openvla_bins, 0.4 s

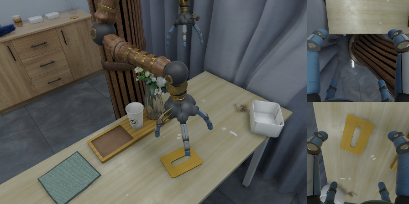R 125 117 877, 18 75 64, -3 -64 76, 195, tips 0 -110 179, 110 0 178, 0 110 178, -110 0 179. L 202 -390 1377, 6 92 38, -13 38 -91, 195, tips 0 110 179, 110 0 179, 0 -110 179, -110 0 179. Base. Camera 806, -6 -77 -63

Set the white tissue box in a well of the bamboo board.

208 114 147 122 109 122 255 128 128 128 128 128 128 128 128 128 128 128 128 128 128 128 128 128 128 255 128 128 128 128 128 128 128 128 128 128 128 128 128 128 128
